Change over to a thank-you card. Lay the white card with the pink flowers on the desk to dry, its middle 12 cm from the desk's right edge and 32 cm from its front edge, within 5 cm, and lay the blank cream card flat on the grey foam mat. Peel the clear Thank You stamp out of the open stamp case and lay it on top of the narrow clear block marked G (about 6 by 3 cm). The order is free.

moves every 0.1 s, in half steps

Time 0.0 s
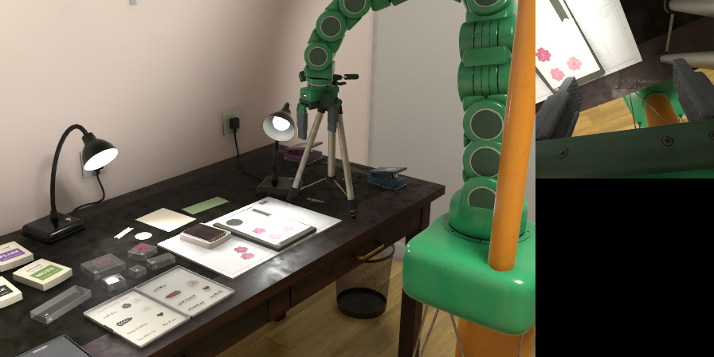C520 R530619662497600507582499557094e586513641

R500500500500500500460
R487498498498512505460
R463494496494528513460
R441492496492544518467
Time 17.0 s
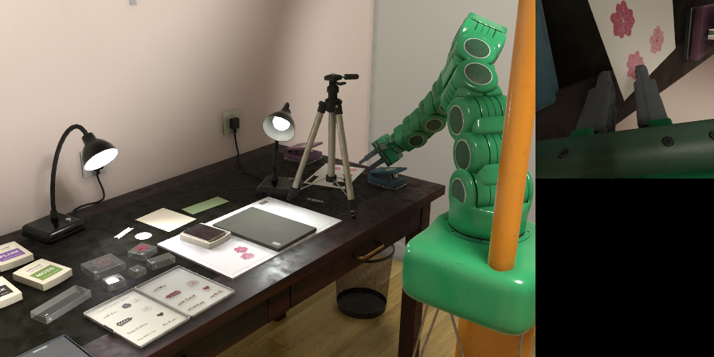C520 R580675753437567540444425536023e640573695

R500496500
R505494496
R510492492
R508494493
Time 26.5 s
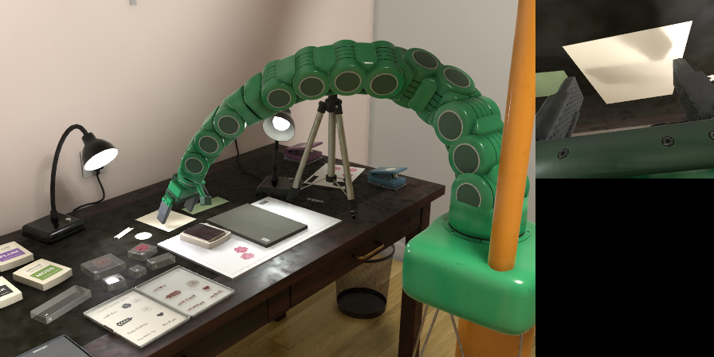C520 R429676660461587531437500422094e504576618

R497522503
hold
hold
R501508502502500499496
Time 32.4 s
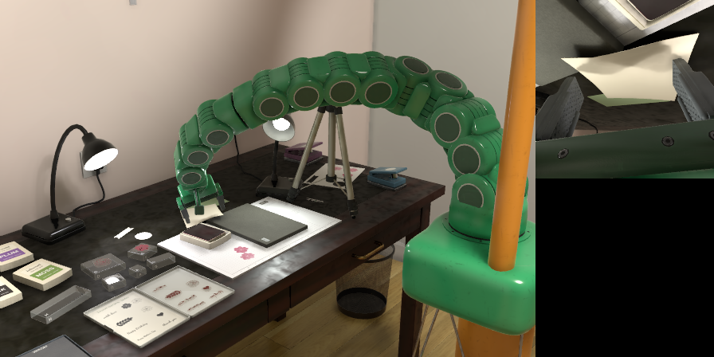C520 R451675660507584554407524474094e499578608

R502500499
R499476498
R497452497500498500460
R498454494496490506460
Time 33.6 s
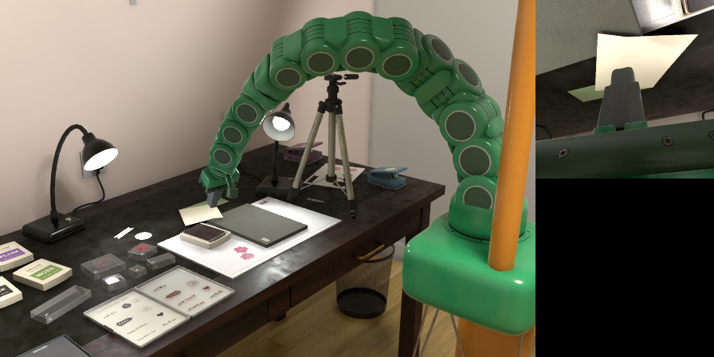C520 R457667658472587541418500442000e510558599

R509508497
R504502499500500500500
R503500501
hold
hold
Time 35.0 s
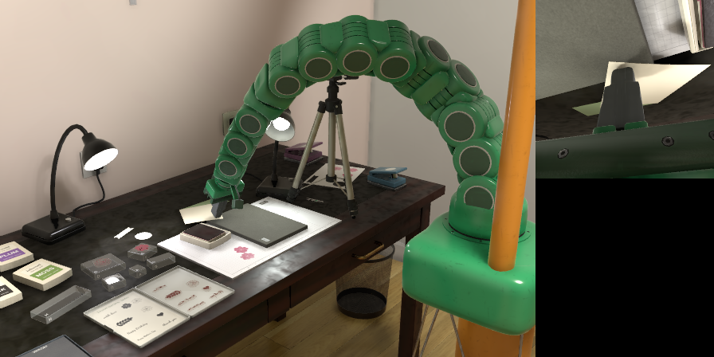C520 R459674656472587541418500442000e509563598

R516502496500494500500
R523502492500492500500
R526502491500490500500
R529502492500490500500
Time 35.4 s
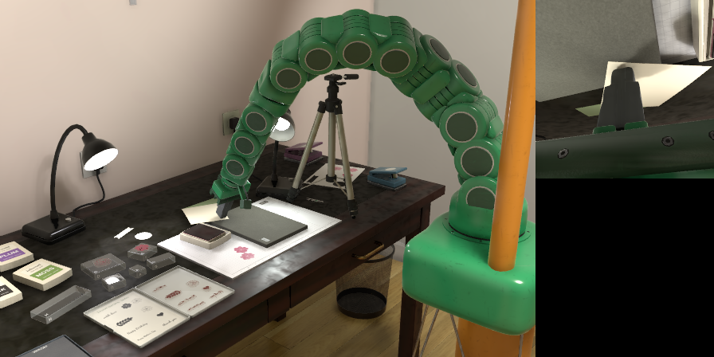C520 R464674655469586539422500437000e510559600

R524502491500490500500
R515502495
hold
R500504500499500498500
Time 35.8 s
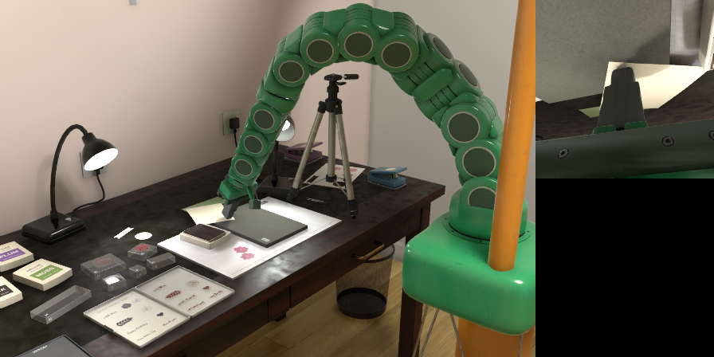C520 R467674654467586538425500434000e512557602

hold
R502502499
R510502499500496500500
R520502495500492500500
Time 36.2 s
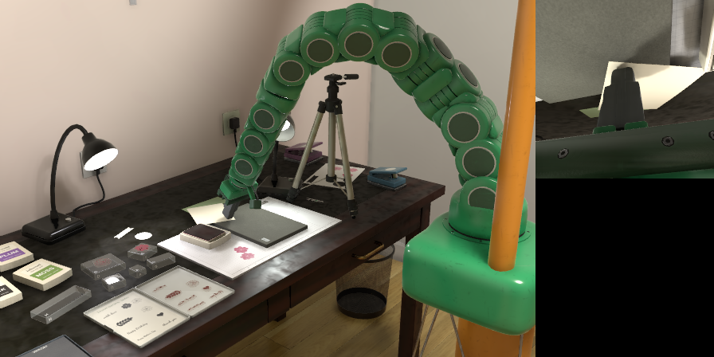C520 R468674654467586538426500433000e513557602

R529502492500490500500
R533502490499488498500
R535504490499488498500
R538504488500488500500
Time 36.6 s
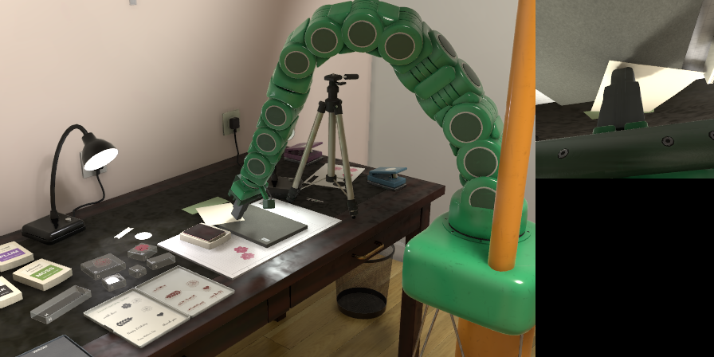C520 R474674652464586535432501427000e517554606

R538504488500488500500
R533504490499488498500
R521504493
hold
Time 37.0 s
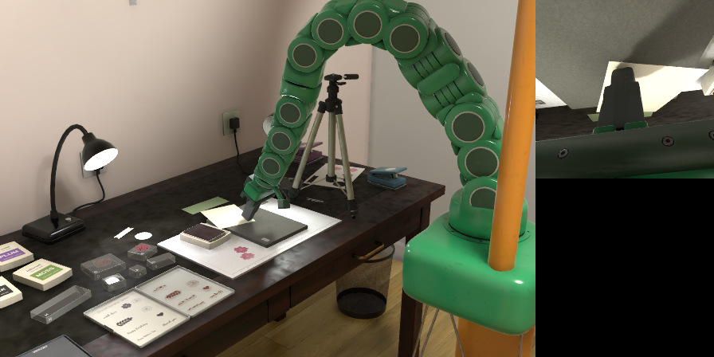C520 R481674650461586532437501422000e522552610

hold
hold
R510504499497496499500
R518504496497492499500
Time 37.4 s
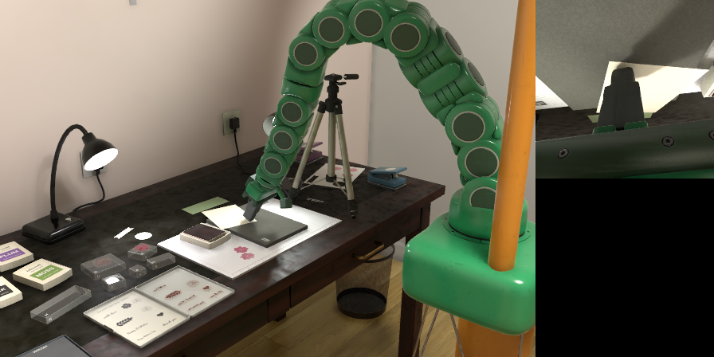C520 R483674649461587531439500421000e523551611

R521504494499492498500
R523504492499492498500
R528504490499490498500
R535504490499488496500
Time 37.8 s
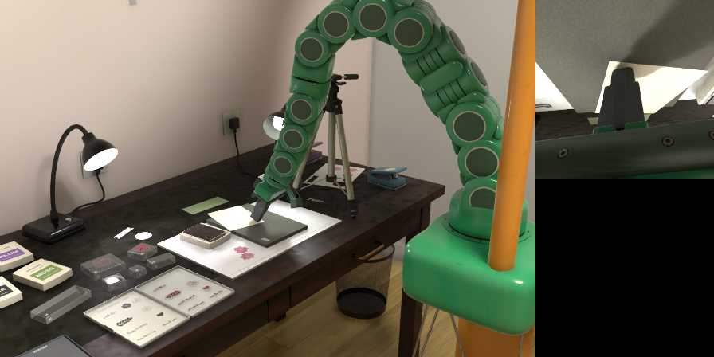C520 R487674648459587528444501417000e527550614

R536504489496488495500
R536504487497488497500
R536504489499488496500
R536504489499486496500
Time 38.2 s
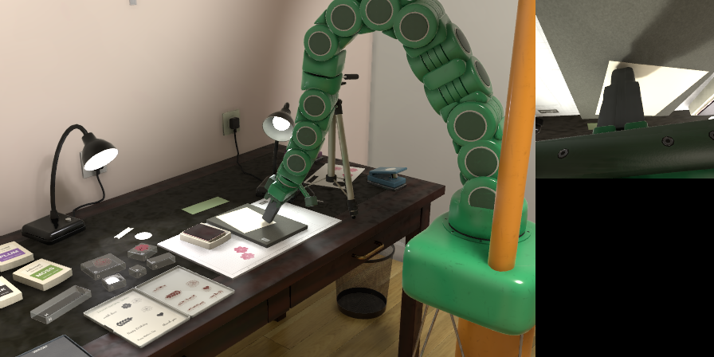C520 R496674645459588523453501412000e532548618

R535504490497488497500
R530504489497490497500
R517504494
hold
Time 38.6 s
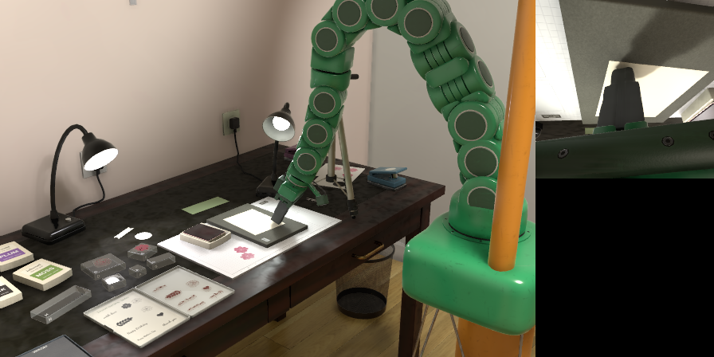C520 R501674643459589519458500409000e537547622

hold
hold
R498474501
R494448496498504501524
R475456471491522510500
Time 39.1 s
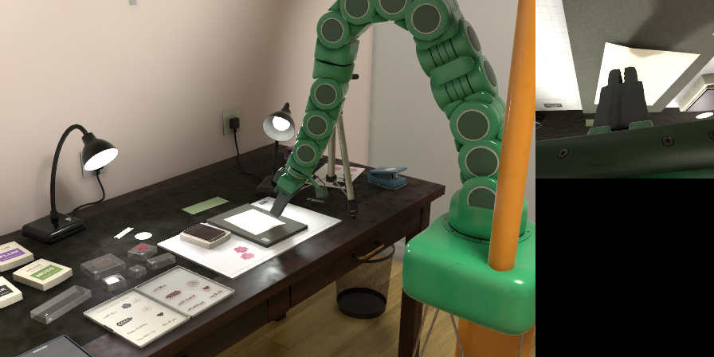C520 R500667642458589519455498411010e540542621

R456478443481542519500
R445496429477552525500
R443506425477556525500
R446504422475558524500
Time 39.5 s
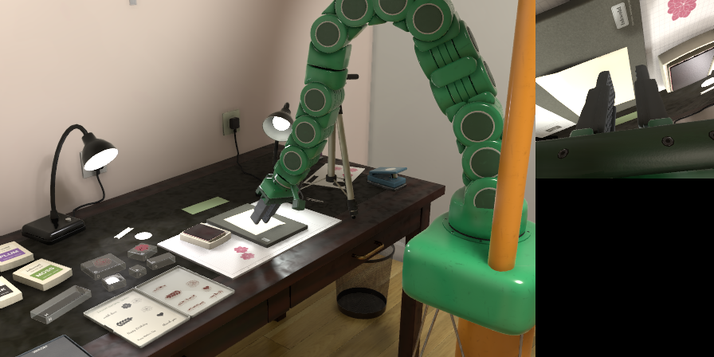C520 R488667626452584523426475437024e535543608

R452500419471556525500
R453494417471556525500
R455490416470554523500
R456488418468554522500
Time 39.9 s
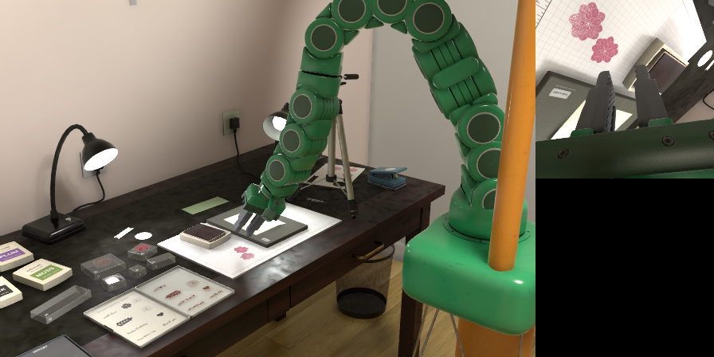C520 R478665608447581526415451480024e530544595

R457486416465554521500
R461490408459550517500
R465496402453546511500
R471504402448538502500
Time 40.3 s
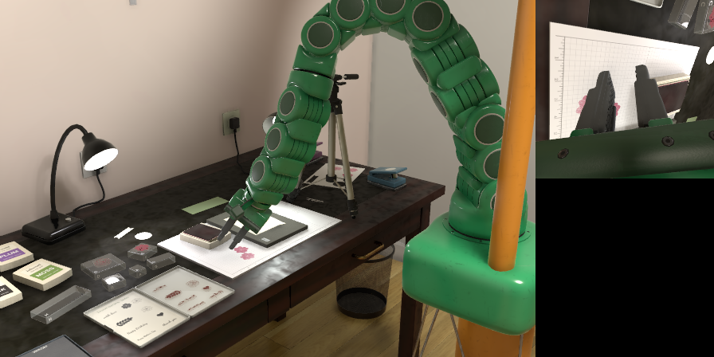C520 R470664588449583520422445529024e527545590

R478510402441528496500
R483514404435518491500
R491516410434508488500
R491512416435504485500
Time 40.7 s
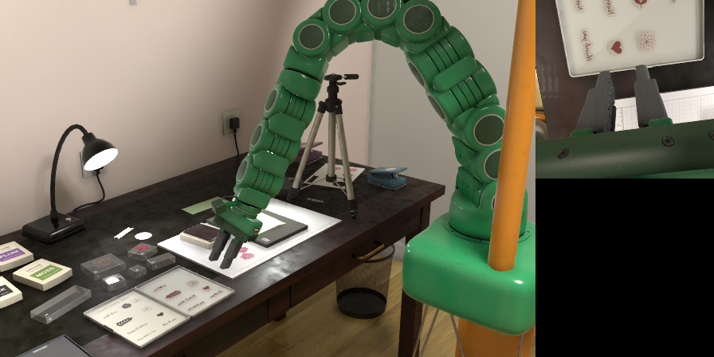C520 R467667567457589486424473559024e523548596

R491508422438502486500
R497508437448500491500
R500506458464498494500
R499502479480498497500
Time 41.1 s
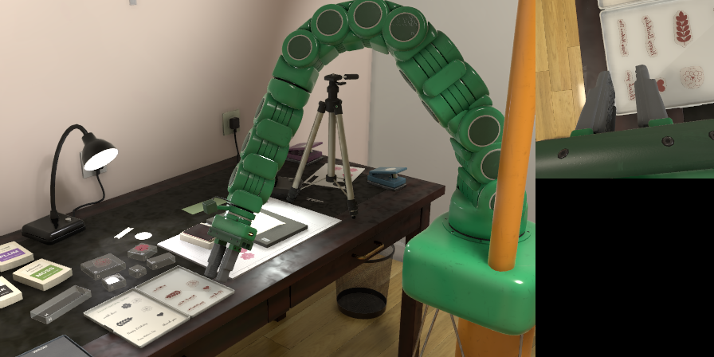C520 R466669555463583458424499565024e518554602

R498500494491500499500
hold
hold
R494520502
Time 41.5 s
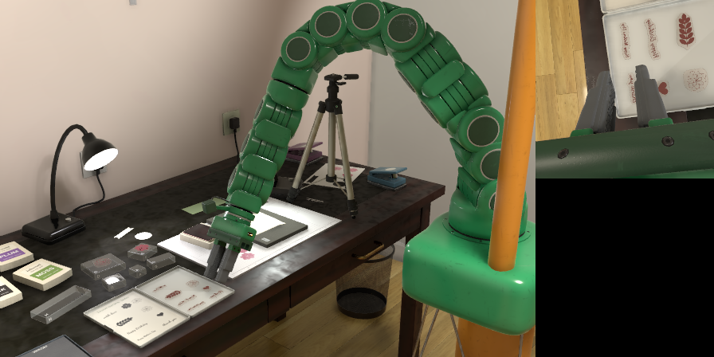C520 R466670555463582456424500565024e518555603

R492542501
R494544500
R498534501
R500518500
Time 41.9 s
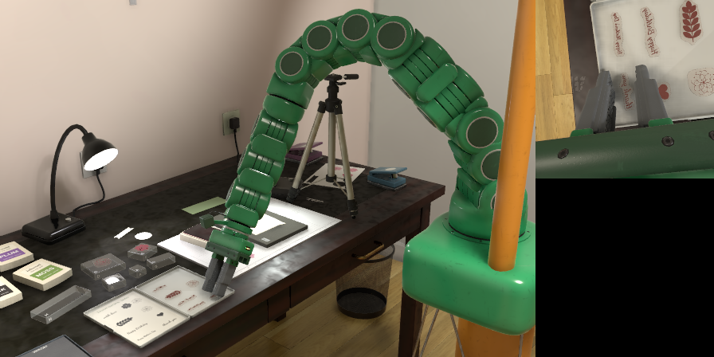C520 R465678555463582456424501565024e515564606

hold
R500502500
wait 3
R500500500500500500476
hold
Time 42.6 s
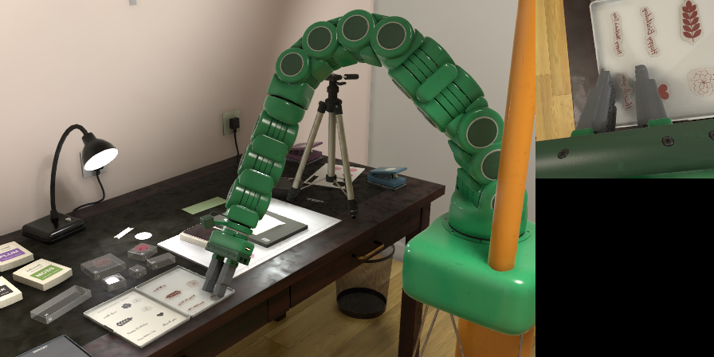C520 R465678555463582456424500565018e516565607

hold
hold
hold
R499498503496500495500
R499498503492500490500
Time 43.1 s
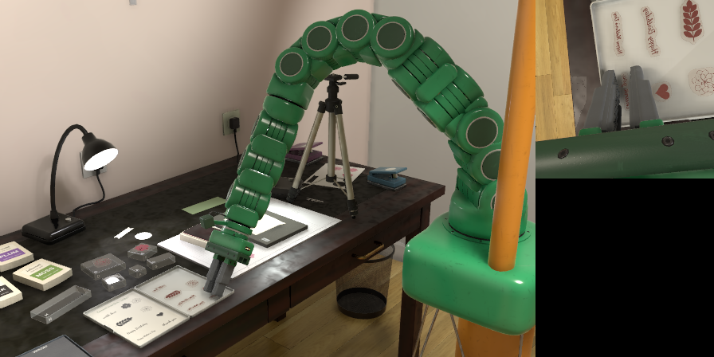C520 R464678555464582455424502565014e515564606

R500498500489500487500
R501498502488500485500
R501498502488500485500
R500498500486500486500
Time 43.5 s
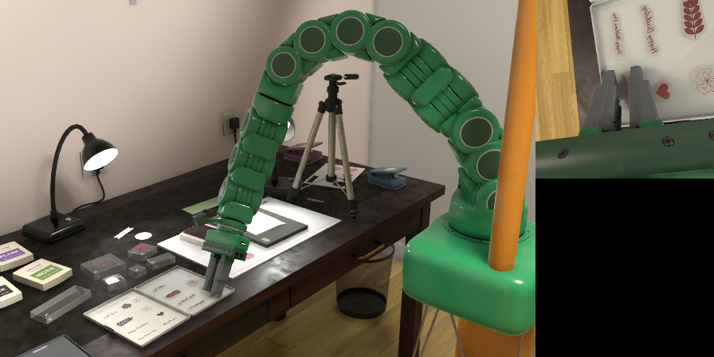C520 R464677555472581449425514564014e509560600

R498496501487500488500
R499496503490500491500
hold
R500498500499500498500
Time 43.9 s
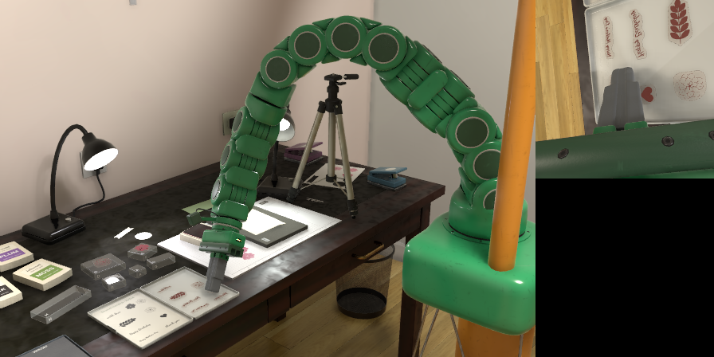C520 R464677555477579444426524563000e506561599

hold
hold
R499488503
R496474506
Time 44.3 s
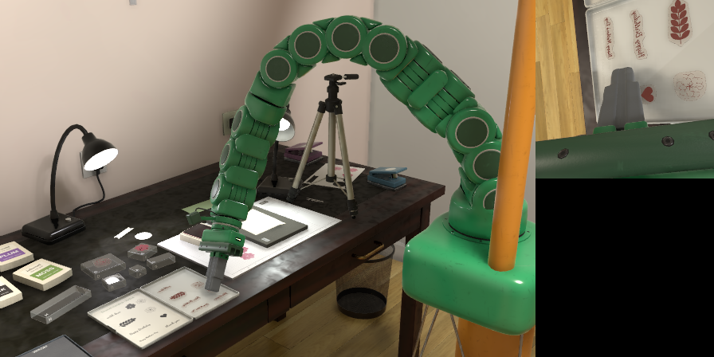C520 R464676556478580444426524563000e506560598

R483456517503502501500
R467448533503504503500
R441460555507510508500
R421478575514516514500
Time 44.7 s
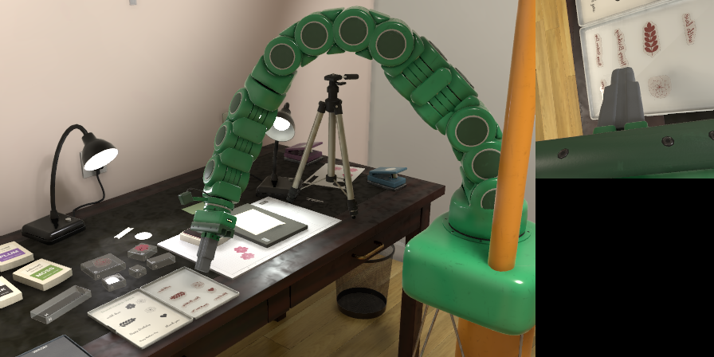C520 R456666563473581447428520567000e508553599

R415490582519520517500
R420494578516522515500
R435496562514518514500
R451496547512514510500
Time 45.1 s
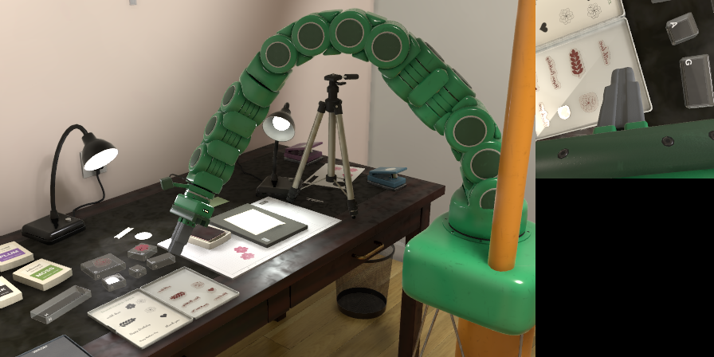C520 R439664579458582461437504577000e506553602

R475498524506508506500
hold
R500502500
hold
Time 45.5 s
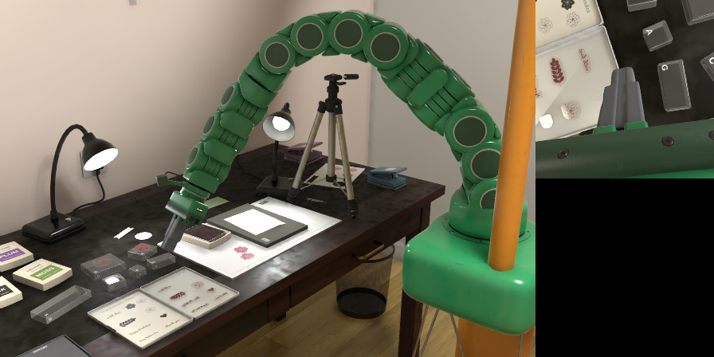C520 R436664582455582465439500580000e506553603

R503500497502500499522
R524506479506496494500
R548512455512492487500
R571518436519488481500
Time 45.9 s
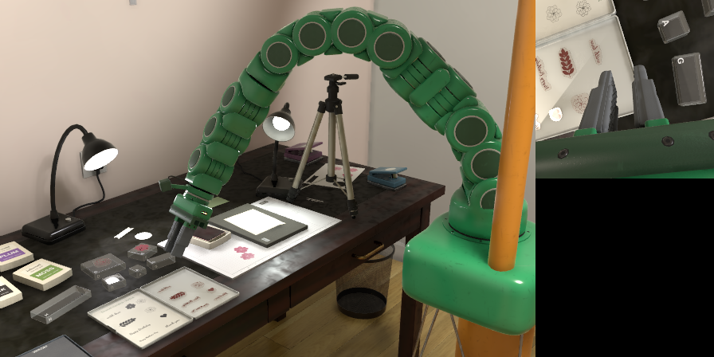C520 R441665577459585468437500578022e506551595

R586522427523486475500
R590522425525486474500
R587520428523486475500
R572516440518490479500
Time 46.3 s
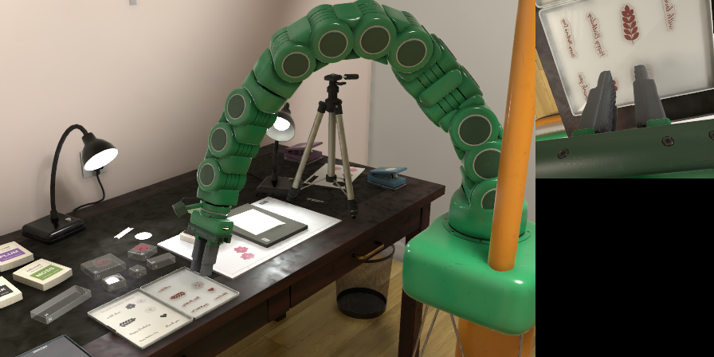C520 R460670561478595480429498571022e511549565

R552512456513492483500
R526506478
hold
hold
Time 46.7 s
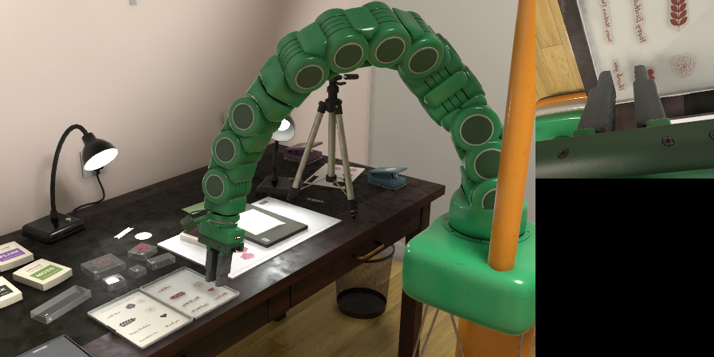C520 R466671555486598485427500568022e514550553

hold
R504520492
R504540488
R502542489
